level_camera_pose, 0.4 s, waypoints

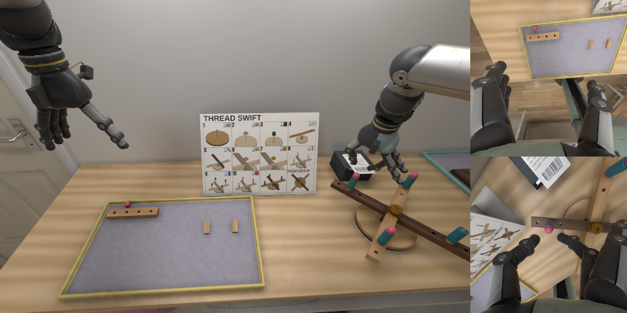R 388 420 474, 10 98 16, 81 1 -58, 28, tips 0 -24 145, 23 100 132, 0 22 146, -23 98 133. L -316 259 369, 0 100 0, 99 0 -12, 126, tips 0 76 145, 23 -74 147, 0 -74 147, -23 -74 147. Base. Camera 613, 0 64 77, 100 0 0
R597605369510598516581501442028t500500500i500500500m500500500r500500500 L421565342500600500599500488126t500500500i500500500m500500500r500500500 B500500500

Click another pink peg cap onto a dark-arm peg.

R597604369500600501581501441029i500504497m500501500r500504496
